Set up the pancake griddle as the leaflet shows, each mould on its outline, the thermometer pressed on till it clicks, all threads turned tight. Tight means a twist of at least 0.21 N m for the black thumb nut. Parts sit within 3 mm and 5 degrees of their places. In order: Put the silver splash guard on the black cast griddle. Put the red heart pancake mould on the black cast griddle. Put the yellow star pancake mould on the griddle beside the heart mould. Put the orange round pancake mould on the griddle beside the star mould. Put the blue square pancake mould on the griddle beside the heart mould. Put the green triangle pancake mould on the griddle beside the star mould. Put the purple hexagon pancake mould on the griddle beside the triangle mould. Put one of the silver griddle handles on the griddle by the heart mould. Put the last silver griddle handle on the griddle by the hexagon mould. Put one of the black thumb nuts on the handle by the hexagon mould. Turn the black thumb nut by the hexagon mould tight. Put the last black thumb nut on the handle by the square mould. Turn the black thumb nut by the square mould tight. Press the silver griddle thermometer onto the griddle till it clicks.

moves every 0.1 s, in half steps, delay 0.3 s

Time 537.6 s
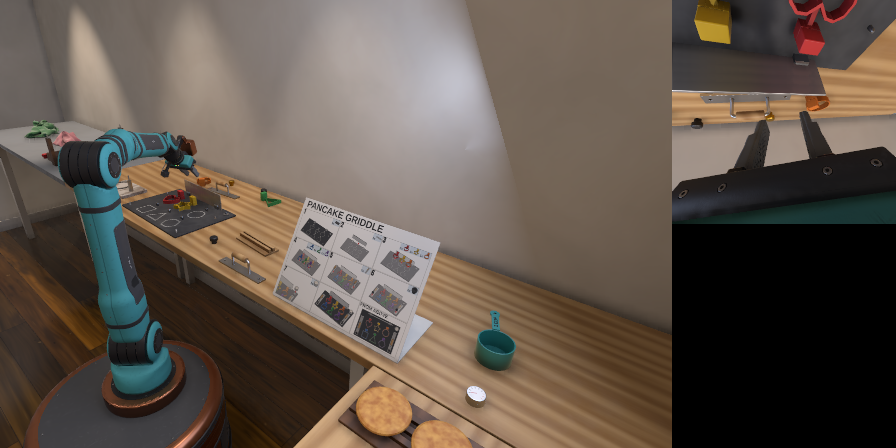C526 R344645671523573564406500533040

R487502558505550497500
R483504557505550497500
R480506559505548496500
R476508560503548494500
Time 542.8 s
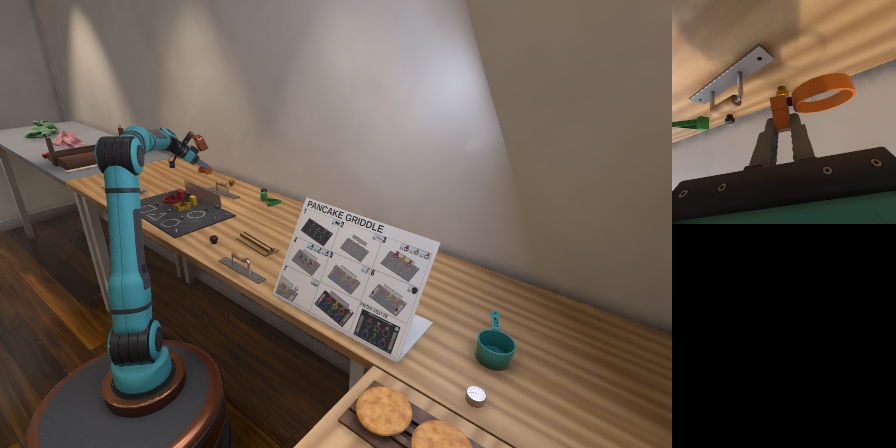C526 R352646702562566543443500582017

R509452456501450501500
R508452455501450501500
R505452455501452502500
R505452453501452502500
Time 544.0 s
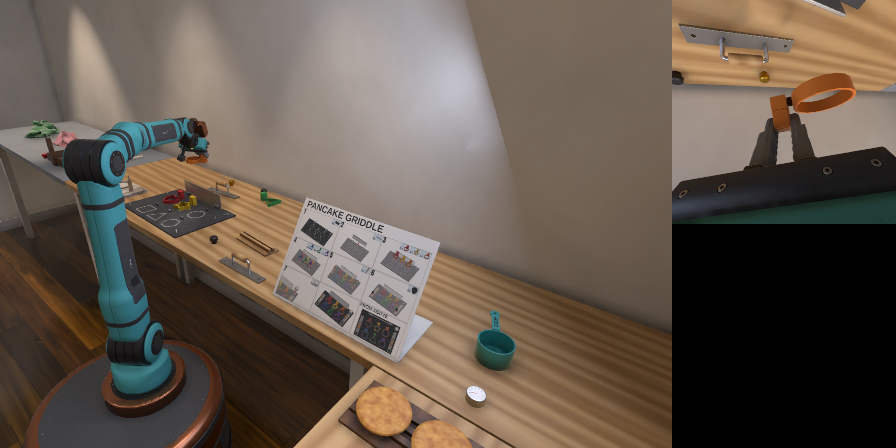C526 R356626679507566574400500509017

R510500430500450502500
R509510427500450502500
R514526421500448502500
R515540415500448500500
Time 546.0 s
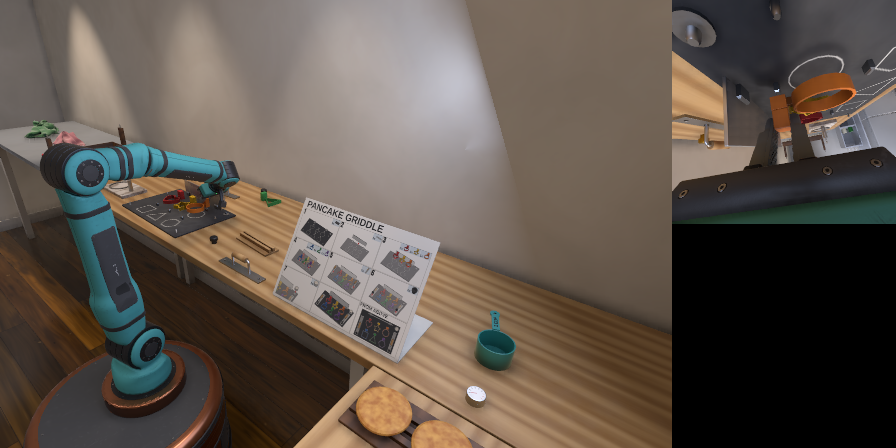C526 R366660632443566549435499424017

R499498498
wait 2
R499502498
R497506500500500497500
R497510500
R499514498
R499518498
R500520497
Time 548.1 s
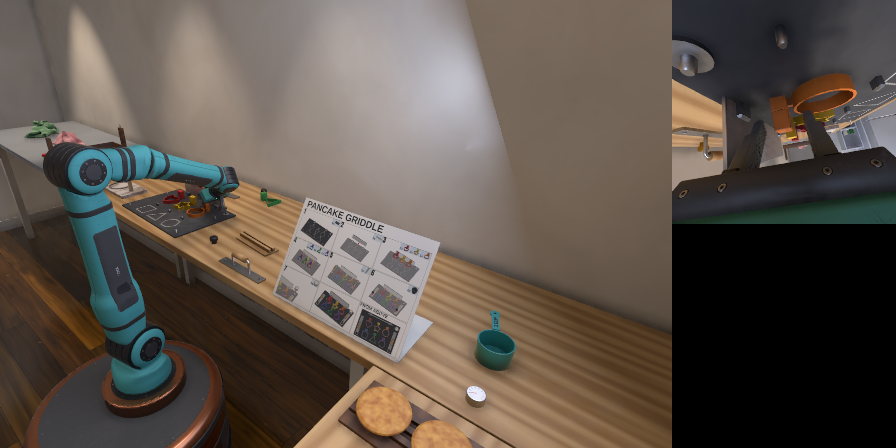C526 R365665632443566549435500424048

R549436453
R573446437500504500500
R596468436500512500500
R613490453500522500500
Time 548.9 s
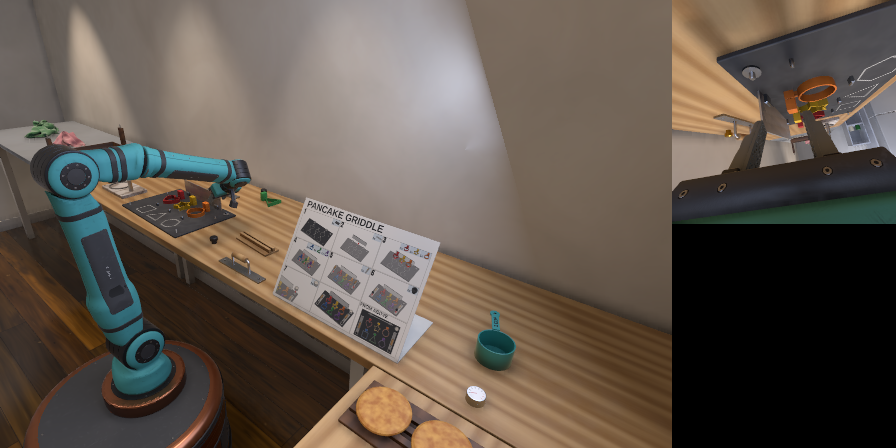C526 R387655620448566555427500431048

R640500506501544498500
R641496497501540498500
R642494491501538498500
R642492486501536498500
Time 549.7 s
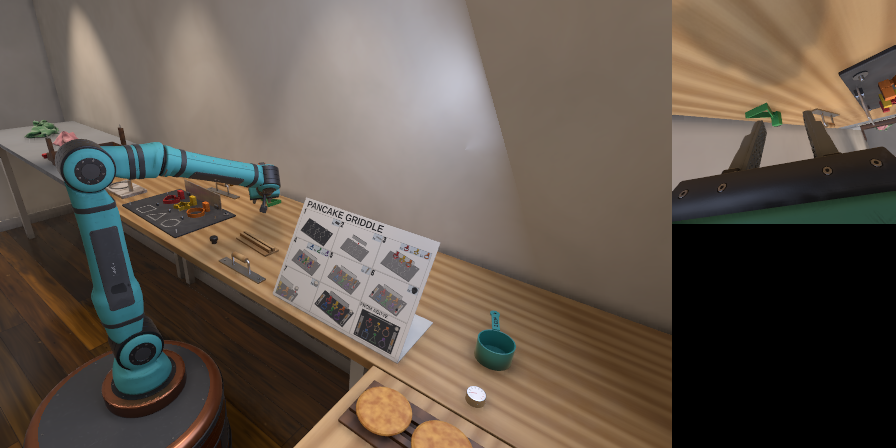C526 R434654620478566572404500471048

R640490477500530498500
R634492478500528498500
R623496481500526498500
R595506492500520498500
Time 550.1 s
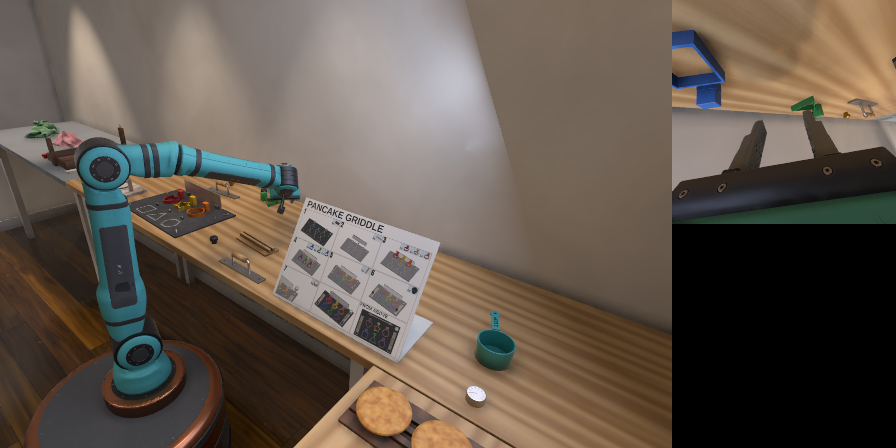C526 R457653616490566575401499488048

R558518505
R526522513500506498500
R506516510
hold
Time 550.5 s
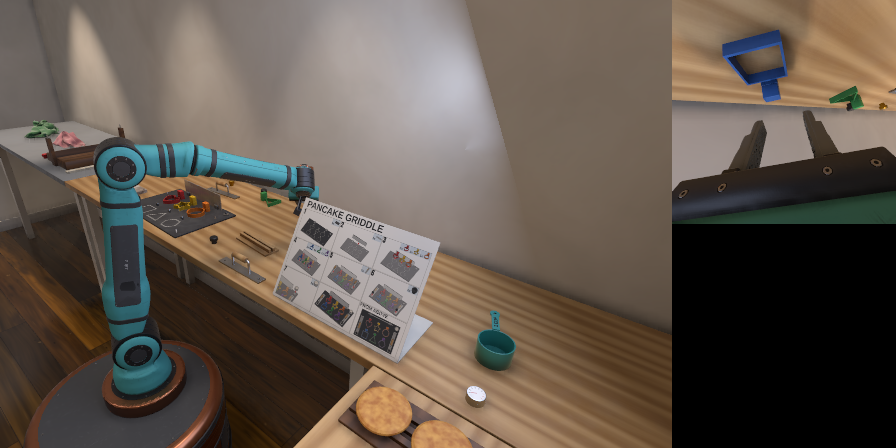C526 R475653614499566576400500499048

R498500500
hold
hold
hold
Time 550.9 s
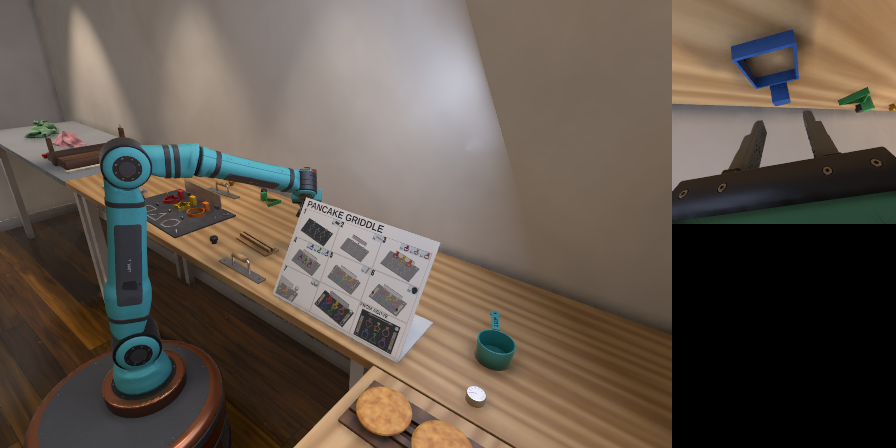C526 R476656616501566576400500501048

hold
R496496500
hold
hold
R498498500
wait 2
R498514510
R498530518
R498546528
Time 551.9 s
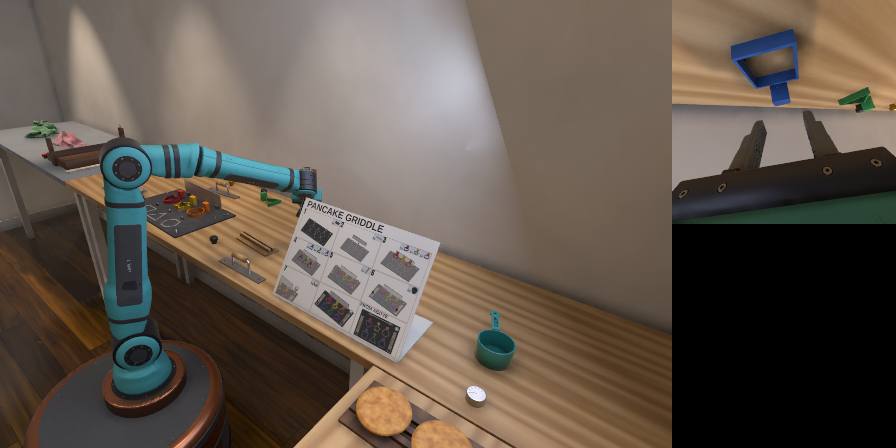C526 R476656616501566576400500501048

R498550532
R498544530500500500500
R496536524
R498526516
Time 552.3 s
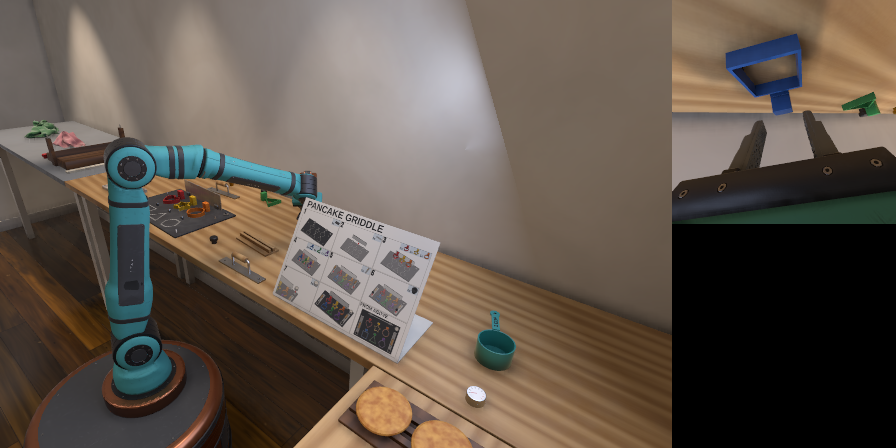C526 R476662620501566576400500501048

R498516510
hold
hold
hold
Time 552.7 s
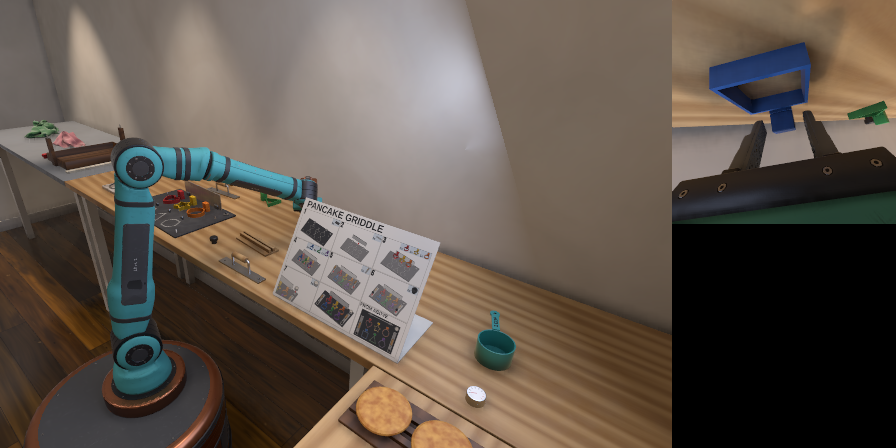C526 R476668623501566575400500501048

hold
R496498500500500500460
R496498500500500500460
R498498500500500500460
R498496498500500500475
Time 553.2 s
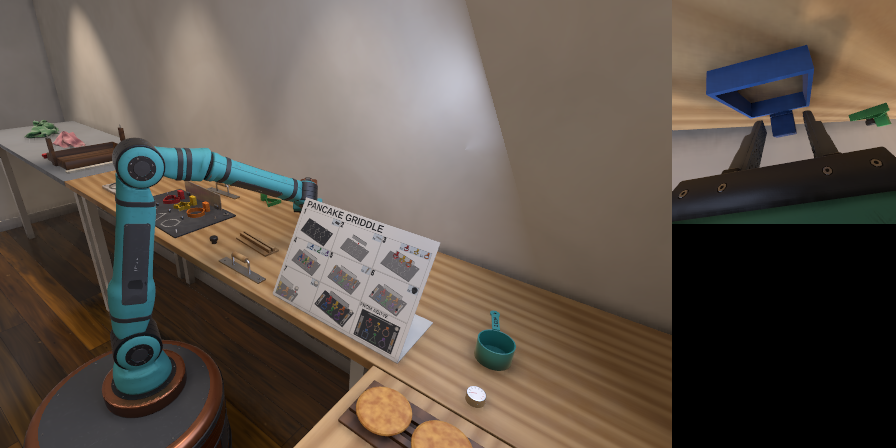C526 R476669623501566575400500501042

hold
hold
R496484500
R494460502
R470440506500504500500
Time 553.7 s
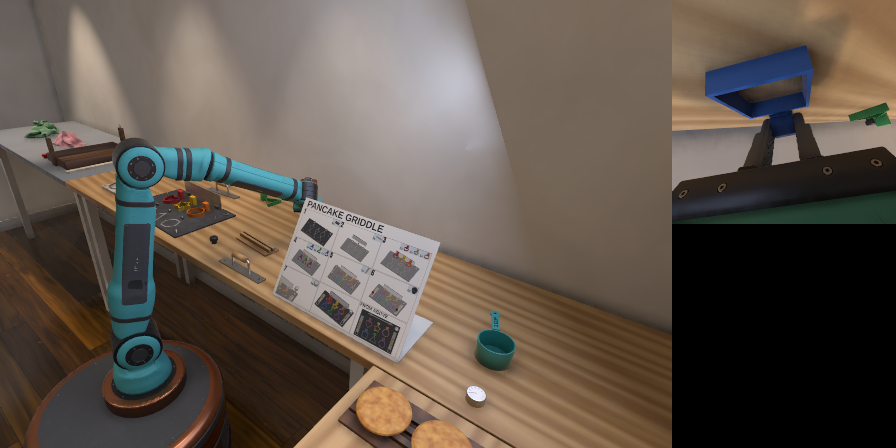C526 R476669623500566575400500501025

R434434512500510500500
R398438521500516500500
R379446525500518500500
R371452527500520500500
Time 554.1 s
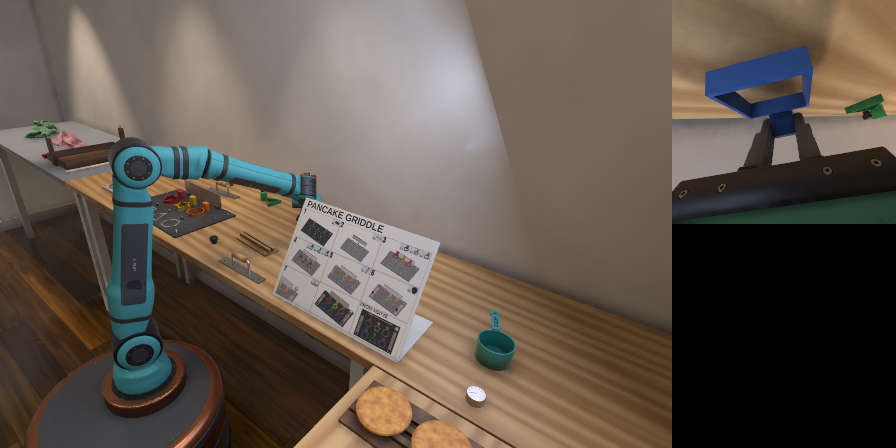C526 R472661624502566575400500503025

R372456527500520500500
R370456525500520500500
R370458523500520500500
R370460521502518500500
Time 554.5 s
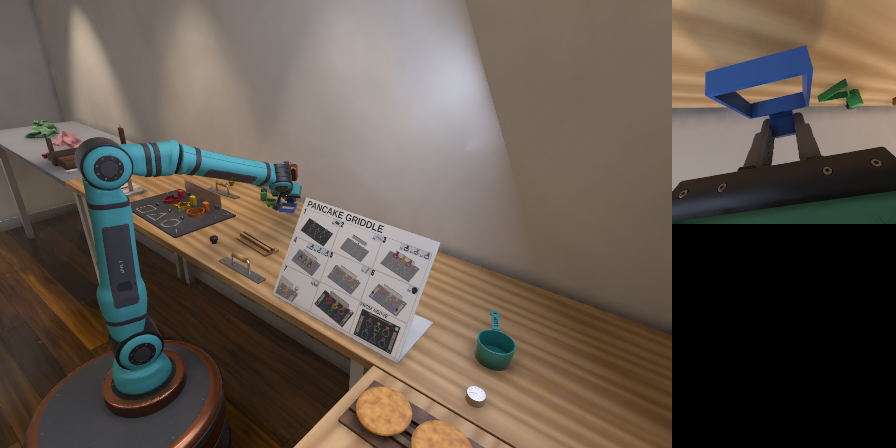C526 R452653629511566574401500514025

R370462521502518500500
R369466519502516500500
R366468517500516500500
R365470515500514500500
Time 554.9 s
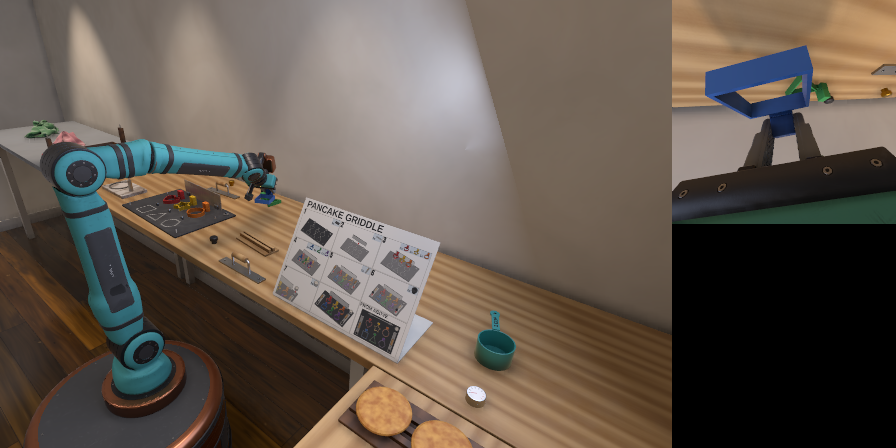C526 R430647633519566573403500526025

R363474512500514500500
R364476511501512502500
R363478510501512502500
R364480508501510502500
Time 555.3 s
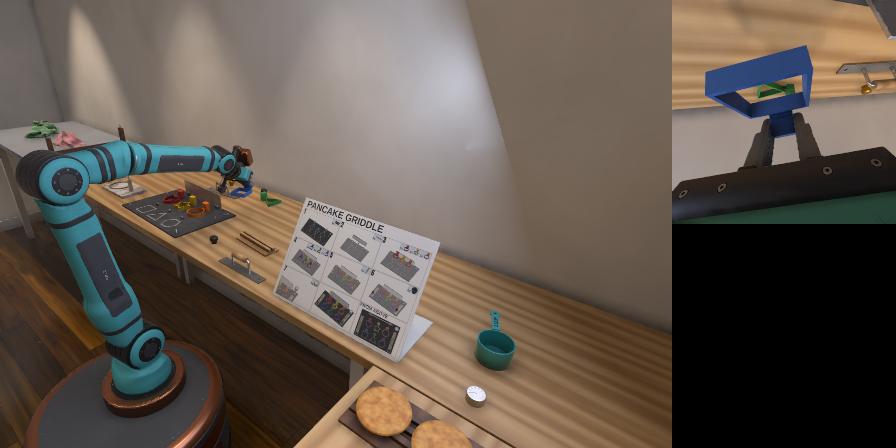C526 R407642636526566570406501534025

R362484507500510500500
R363488504500512500500
R363496506501512502500
R363502509501512502500
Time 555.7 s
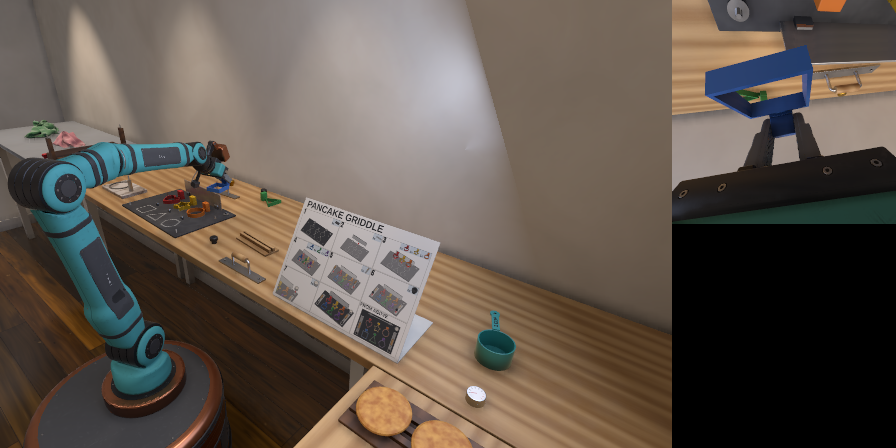C526 R384639638531566569409501541025

R362508510501512502500
R363516510500514500500
R365524511498516501500
R368534510498516501500
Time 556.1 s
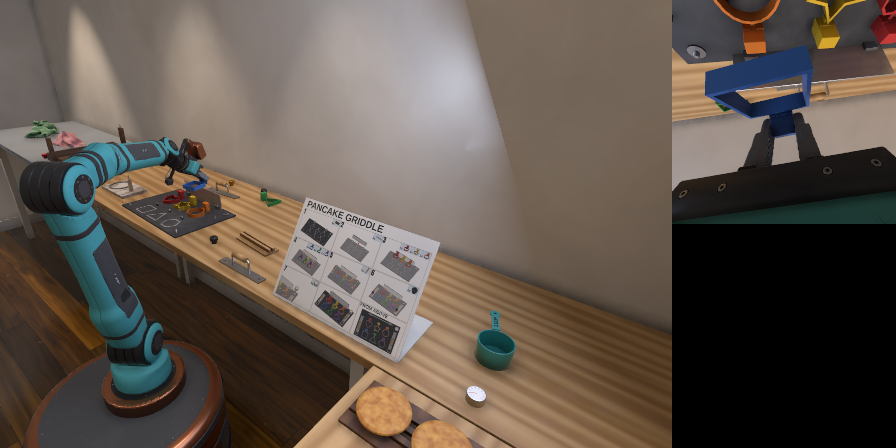C526 R361639639536565567412500547025

R370542512498516501500
R373550512500516500500
R373552512498516501500
R382556512498516501500
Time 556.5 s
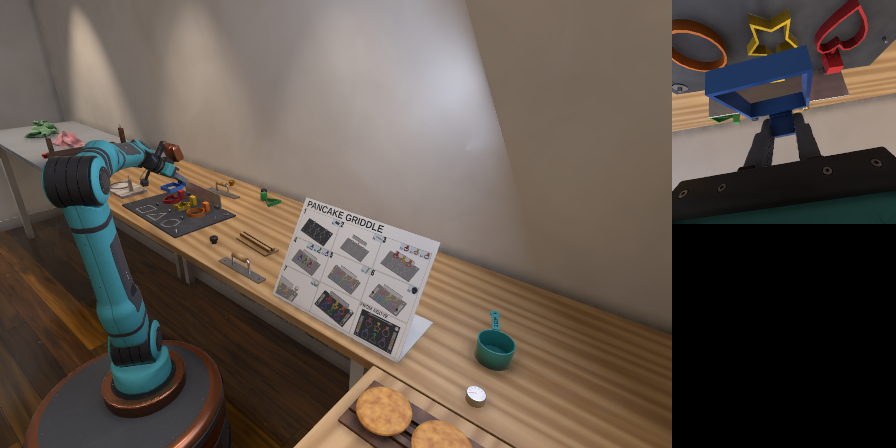C526 R338644641542565563417501555025

R395558510498516501500
R423560509
R457556504
R483542499
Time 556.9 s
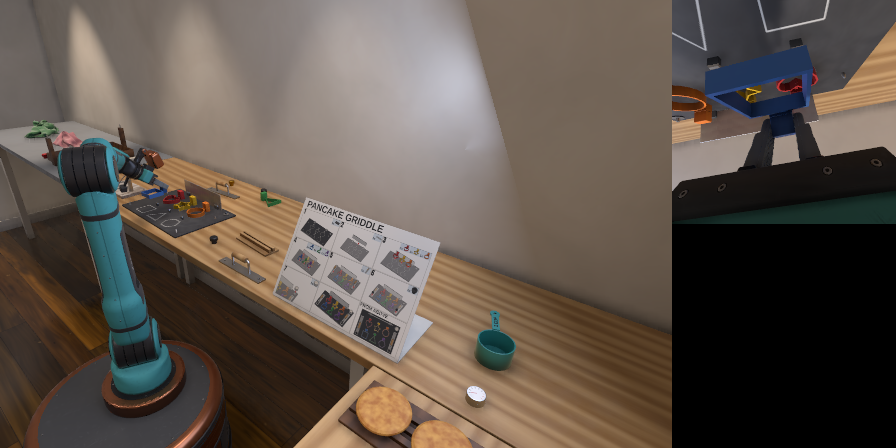C526 R318653644548565559422501563025

R497524497
R500508497
R500500497500502500500
R500498497
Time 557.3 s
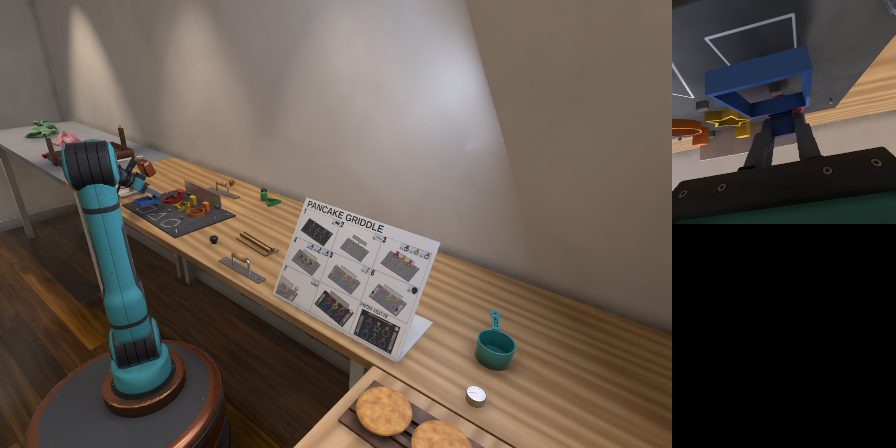C526 R312661644549566557424501565025

hold
hold
R502500496501500502500
R503504495
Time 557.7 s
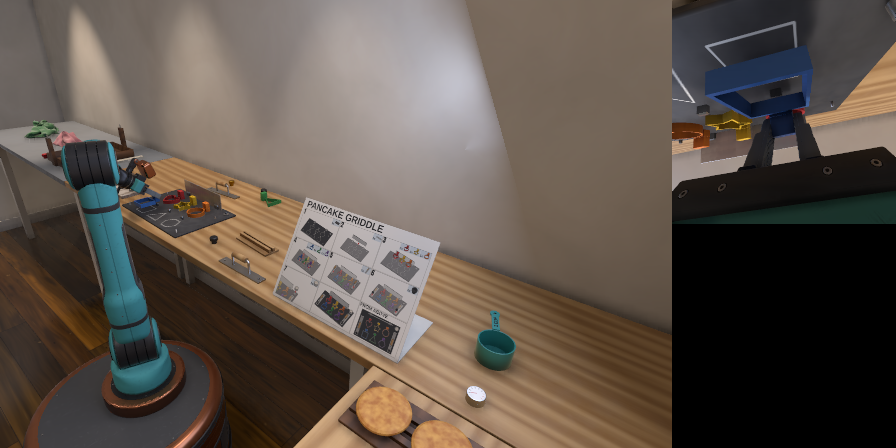C526 R312661644550566557424501565025

R503508495
R502512496
R500516497
R500520497
R500518497
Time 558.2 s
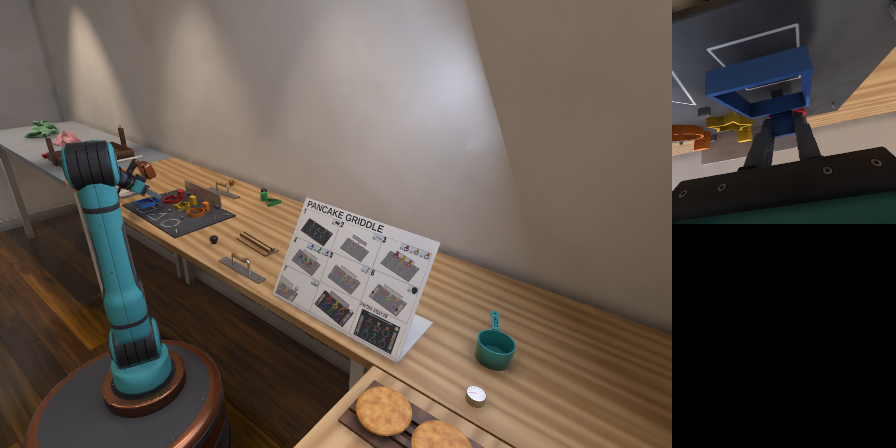C526 R312663644549566557424500565025

R500514497
hold
hold
hold
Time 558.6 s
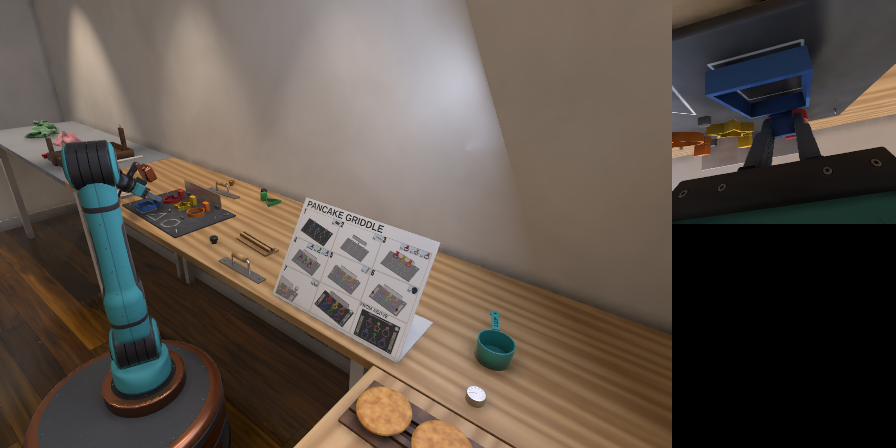C526 R312666644549566557424500565025

R500500497500500500523
hold
hold
hold
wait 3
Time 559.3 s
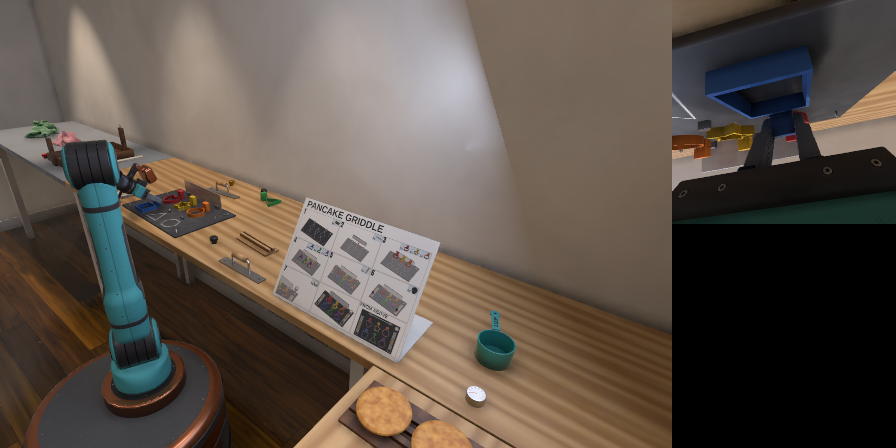C526 R312667644549566557424500565031

hold
R496482493
R488460484
R499436480501494502500
R525422483501484502500
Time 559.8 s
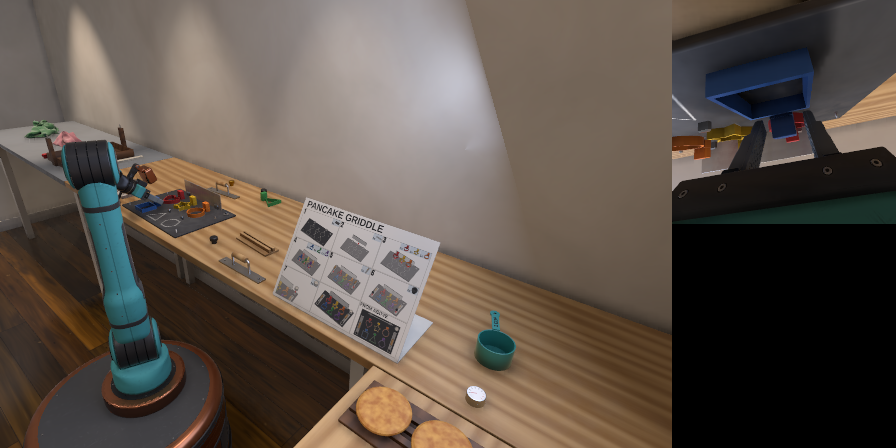C526 R312667644549566557424500565048

R564422498498472501500
R597436512498462501500
R617450523498456501500
R625462526500454500500
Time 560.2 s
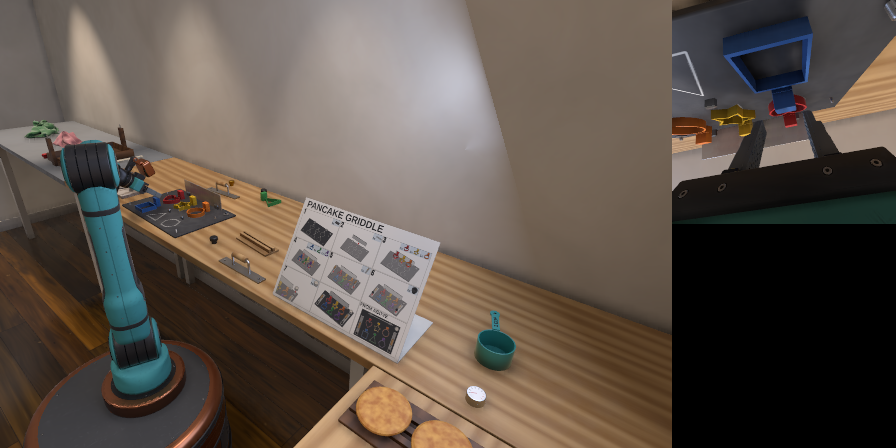C526 R315656642544566561420500559048

R620468527500456500500
R610476523500460500500
R601480520502462499500
R595484519502466499500
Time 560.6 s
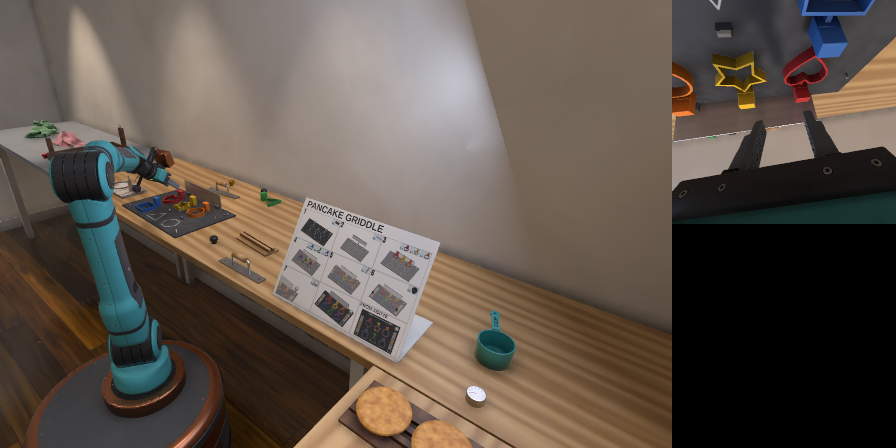C526 R335649646527568569407500537048

R592486519502468499500
R590490518500468500500
R588492518500468500500
R589494518500466500500
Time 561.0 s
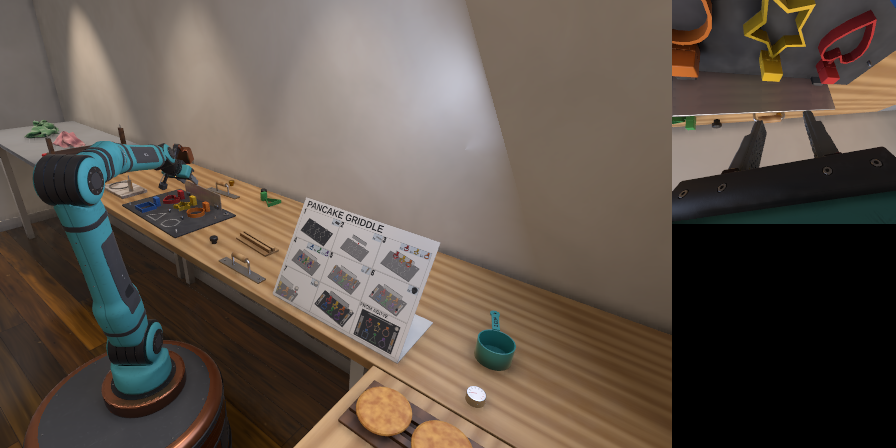C526 R352646650512568573401499516048

R591496518500466498500
R602498520500462498500
R615498521500458500500
R626500525500452500500
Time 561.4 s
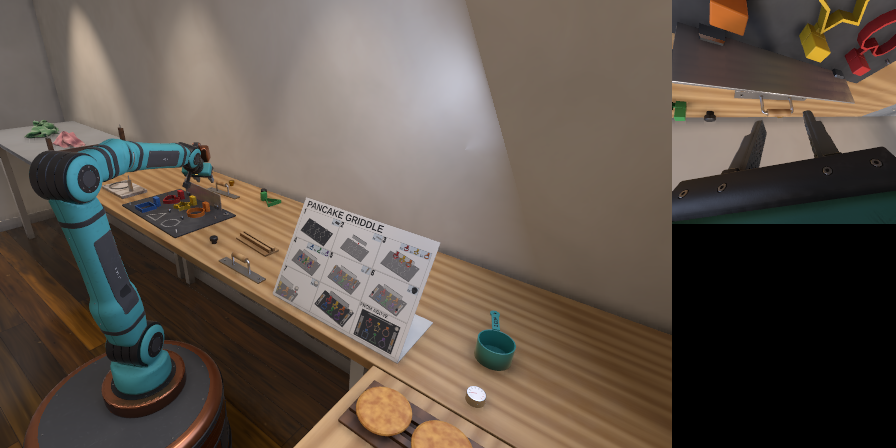C526 R367646653497568573400499497048

R630504525500450500500
R632508525500450498500
R631512523501452498500
R633516521501452498500
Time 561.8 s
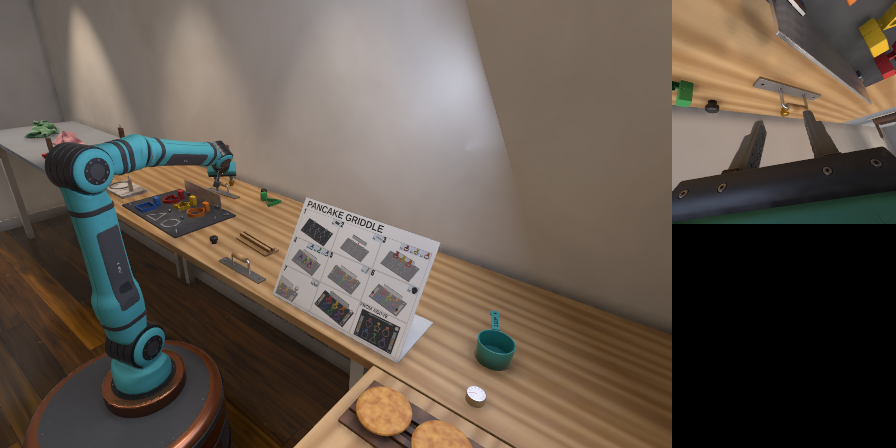C526 R387646657479569569404499471048

R632520520500452500500
R626522520498454499500
R614524520498458499500
R578528519498468499500
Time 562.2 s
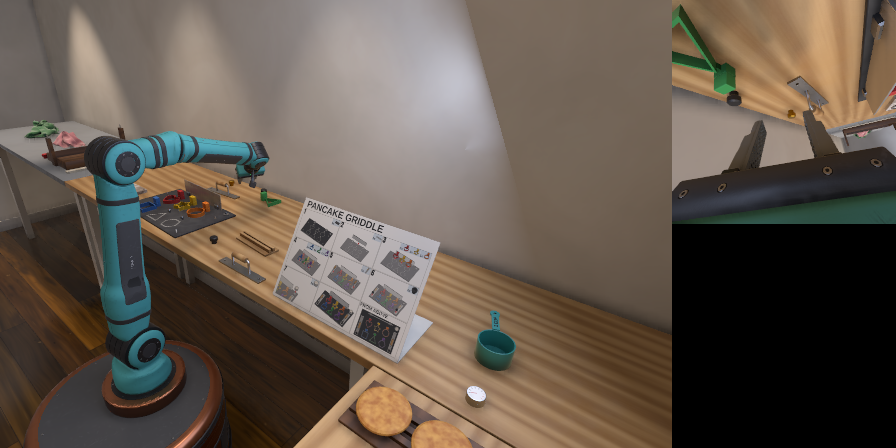C526 R410649661460569561416500445048

R538534517500480500500
R507528513
hold
R497504503
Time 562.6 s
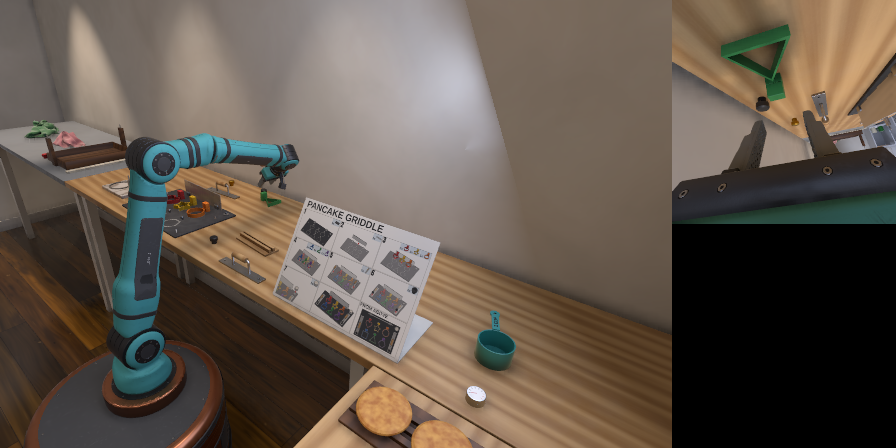C526 R425654665449569551429500429048

hold
hold
R499498499
R497502500
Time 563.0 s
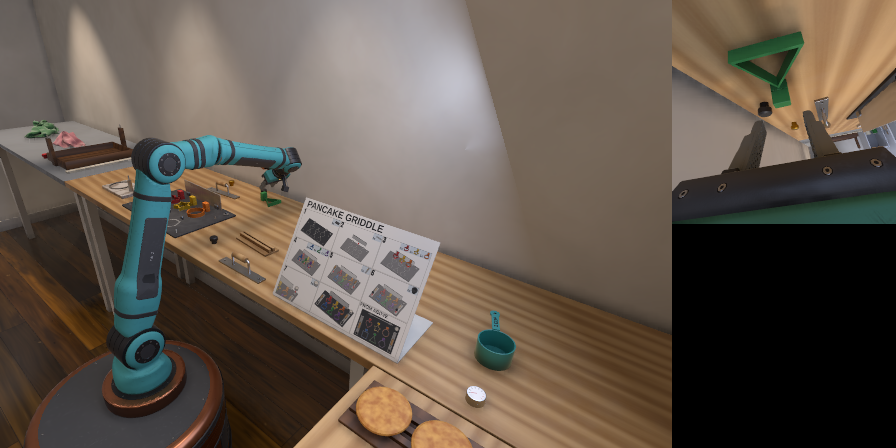C526 R425656666448569550430500428048

R490516507
R483532514
R476546518
R476548518
R480542517
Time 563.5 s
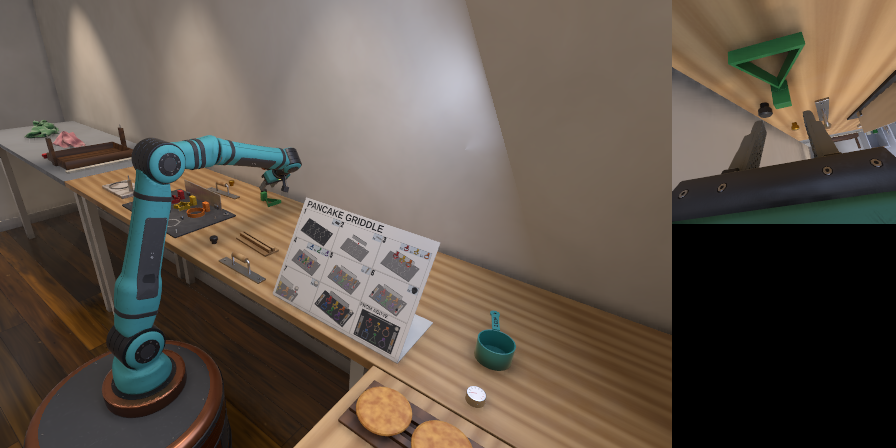C526 R424658666448569550430500428048

R484532513
R489522508
R493514504
R496506501
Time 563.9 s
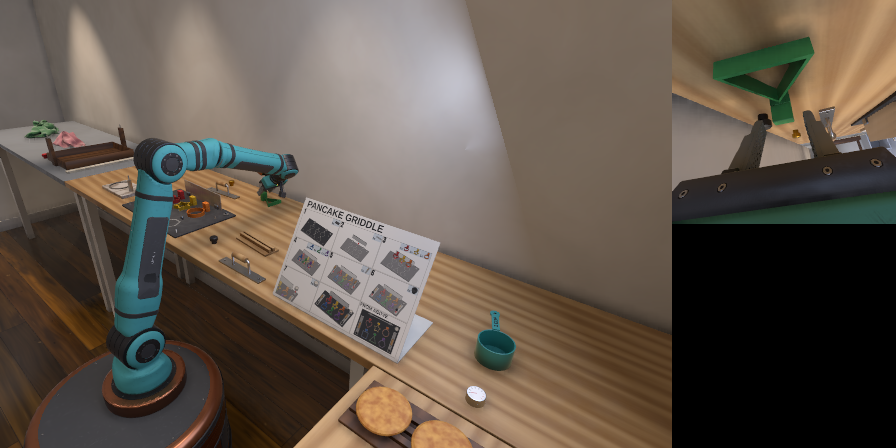C526 R421666670448569550430500428048

hold
hold
hold
hold
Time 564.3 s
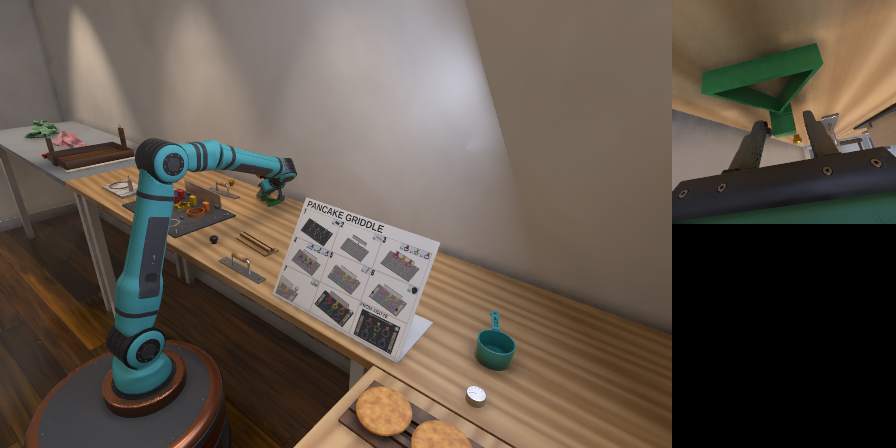C526 R420669671448569550430500428048

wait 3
R500498497500500500460
R500498497500500500460
R500498497500500500460
R499496499500500500490
R499490499500500500490
R496466499500502500490
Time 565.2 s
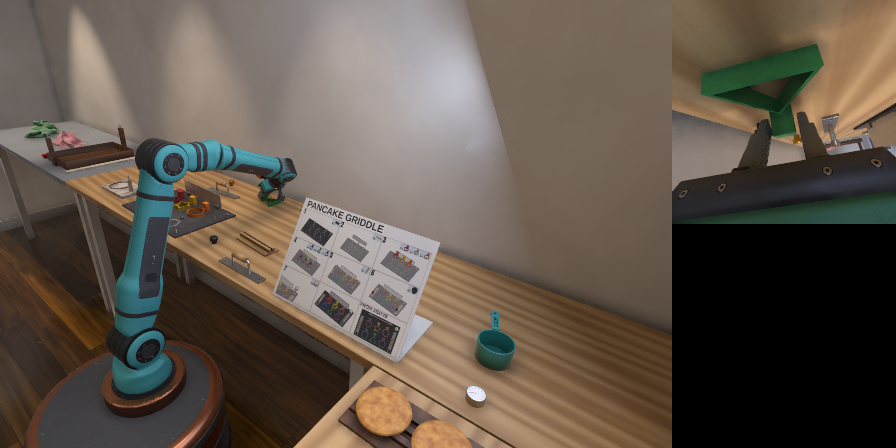C526 R420669671448569550430500428025

R486442497500508500500
R463428497500522500500
R442430496500536500500
R428438492501546499500
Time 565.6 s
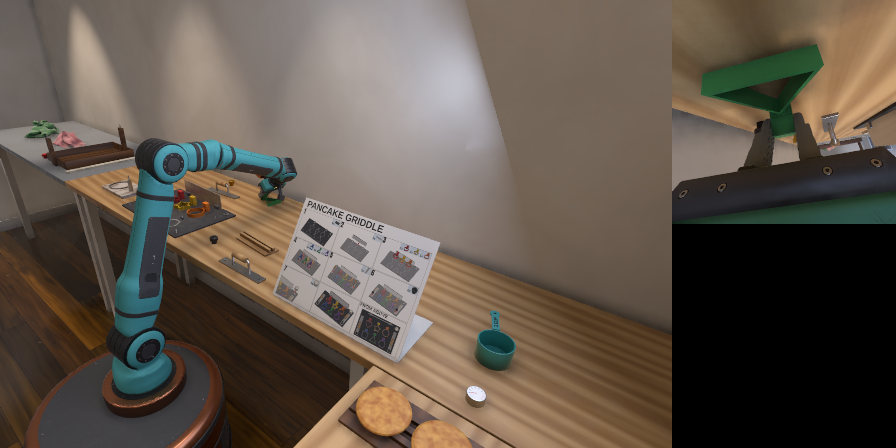C526 R420666671449569551430500429025

R425444487501550498500
R421448480501550498500
R421450472500550500500
R417450464500550500500
